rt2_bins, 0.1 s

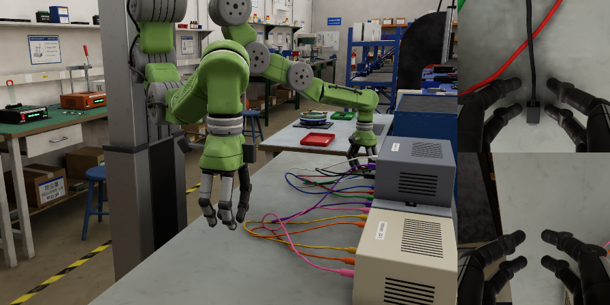R 359 -440 191, 0 -1 -100, -1 100 -1, 18, tips 19 -17 146, 18 17 147, -18 17 147, -18 -17 147. L 462 550 15, 0 0 -100, -90 43 0, 29, tips 19 22 147, 18 -23 147, -18 -22 147, -18 22 146. Base. Camera 654 -1066 487, -41 88 -25, 91 42 -2

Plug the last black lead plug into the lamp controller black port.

0 128 128 128 128 128 128 218 128 128 128 128 128 128 128 128 128 128 128 128 128 128 128 128 128 128 214 128 126 128 128 130 128 128 130 128 128 126 128 128 128 128
